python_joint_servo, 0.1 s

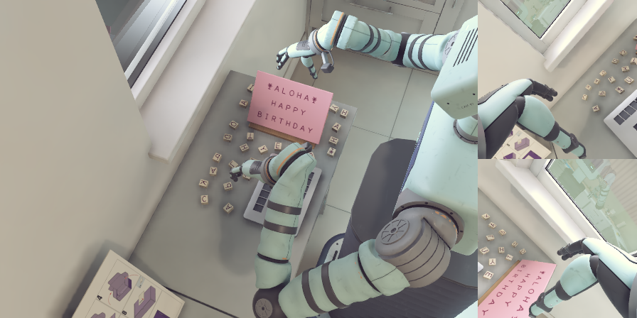R joints 26 35 -13 132 80 -138 91, 420 -216 304, -1 0 -100, 100 0 -1, 81, tips 13 -10 103, 18 89 104, 3 90 105. L joints 40 37 -40 134 82 -141 120, 393 124 290, -1 0 -100, -100 0 1, 81, tips 13 10 103, 18 -89 104, 3 -90 105. Torso joints 388. Base. Camera 143 623 1403, 25 -42 -87, -91 -41 -6
right.servo_j([0.448, 0.611, -0.224, 2.304, 1.405, -2.405, 1.589])
right.gripper.move(0.081)
right.move_thumb(0.013, -0.010, 0.103)
right.move_index(0.018, 0.089, 0.104)
right.move_middle(0.003, 0.090, 0.105)
left.servo_j([0.700, 0.653, -0.700, 2.340, 1.430, -2.455, 2.098])
left.gripper.move(0.081)
left.move_thumb(0.013, 0.010, 0.103)
left.move_index(0.018, -0.089, 0.104)
left.move_middle(0.003, -0.090, 0.105)
torso.move(0.388)
base.move(0.000, 0.000, 0.000)

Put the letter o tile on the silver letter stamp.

right.servo_j([0.432, 0.622, -0.214, 2.332, 1.417, -2.411, 1.600])
left.servo_j([0.709, 0.657, -0.716, 2.362, 1.453, -2.488, 2.146])
base.move(0.020, 0.011, 0.018)
